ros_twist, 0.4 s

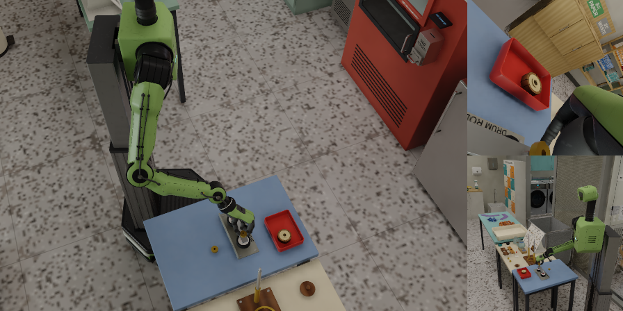R 363 -463 96, -2 -43 -90, 100 -3 -1, 11, tips 15 29 124, 15 65 125, 7 45 64, -10 42 56. Base. Camera 302 -1341 1882, 1 57 -82, 100 -2 0

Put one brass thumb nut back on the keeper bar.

twist: {linear: {x: 0.002, y: 0.002, z: -0.015}, angular: {x: 0.15, y: -0.02, z: -0.29}}
gripper: {position: 0.000}
thumb: {thumb_x: 0.000, thumb_y: 0.000, thumb_z: 0.000}
index: {index_x: 0.000, index_y: 0.000, index_z: 0.000}
middle: {middle_x: 0.000, middle_y: 0.000, middle_z: 0.000}
ring: {ring_x: 0.000, ring_y: 0.000, ring_z: 0.000}
cmd_vel: {linear: {x: 0.000, y: 0.000}, angular: {z: 0.000}}
